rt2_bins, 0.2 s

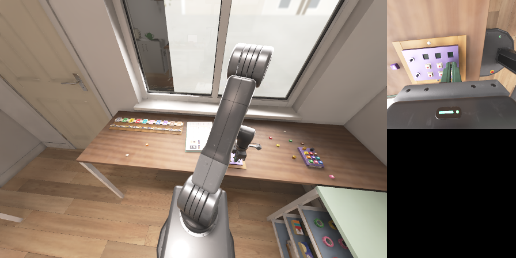R 380 -213 42, 0 0 -100, -100 1 0, 3. Base. Camera -87 7 739, 71 7 -70, 10 -100 0

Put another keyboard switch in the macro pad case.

0 128 128 123 128 128 128 255 128 128 128
